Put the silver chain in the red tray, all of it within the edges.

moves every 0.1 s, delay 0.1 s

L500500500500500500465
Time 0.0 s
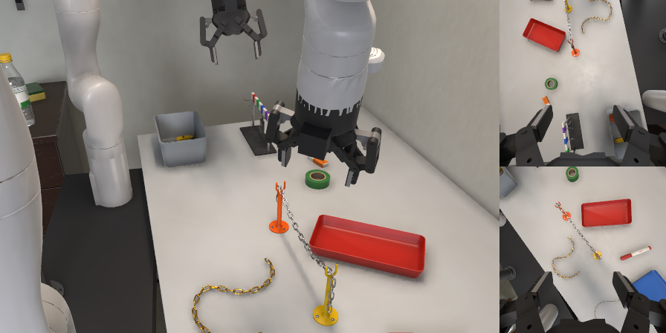C532 R524584384502594535592512462086e449497331 L494583496513592462401510490085e412497495

L501502495499499499500
L504506487499498498500
L507511475498497497500
L510516464496495496500
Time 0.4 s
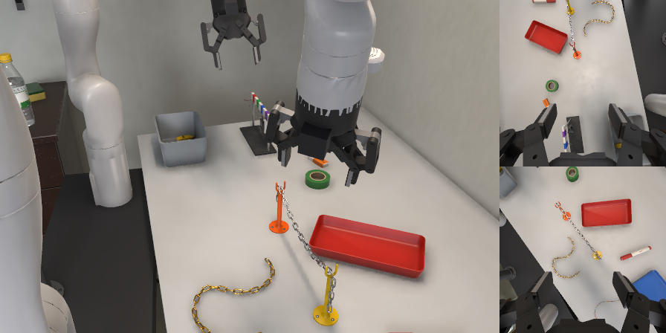C532 R524584384502594535592512462085e449497331 L496586490516591461402512487062e411497493

L512519457495494494500
L513521453495494494500
L513521453495493494500
L513520454494493493500
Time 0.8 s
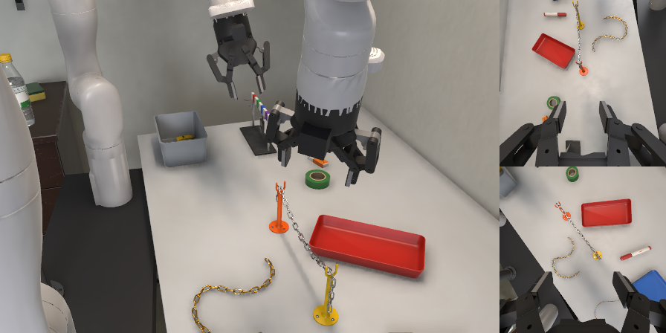C532 R524584384502594535592512462085e449497331 L502595470526586456404518477050e409497492

L511518456494494493500
L511517459495494494500
L511517461496494494500
L510516463496494494500
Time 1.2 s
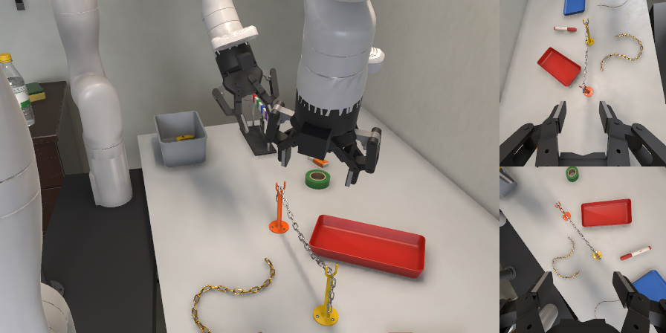C532 R524584384502594535592512462085e449497331 L507603451537580453408523467050e411497494

L509515465496495494500
L508513470496495495500
L504508482
L501503491499498498500
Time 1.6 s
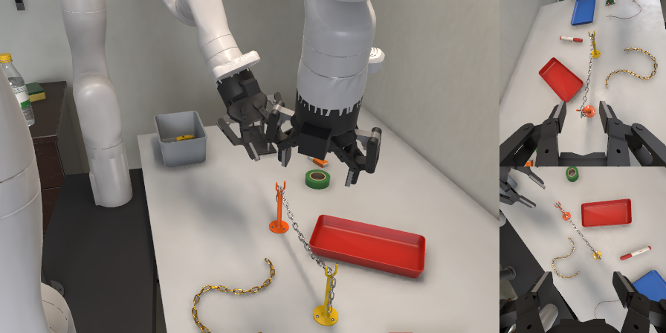C532 R524584384502594535592512462085e449497331 L510609439544575452412526460050e418497497

L502501494
L502502495499500499500
L502502495499499499500
L501503495499499499500
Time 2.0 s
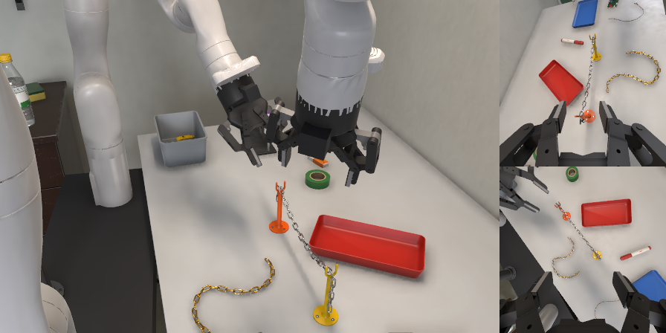C532 R524584384502594535592512462085e449497331 L511609437547574451413528459050e420497498

L501502494
L502502496499499499500
L501501494
L501502496
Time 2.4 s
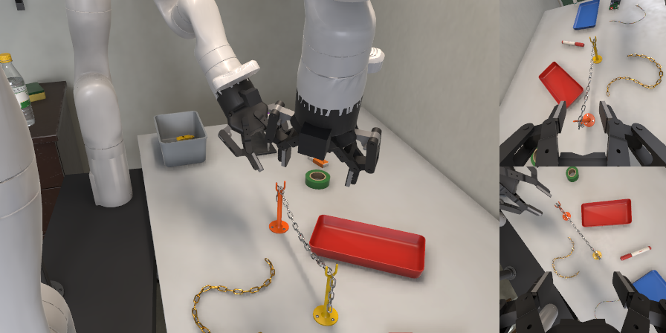C532 R524584384502594535592512462085e449497331 L511611435548573451414528458050e422498498

L502502494499499499500
L502502495e509501507
L501502496
L502501495
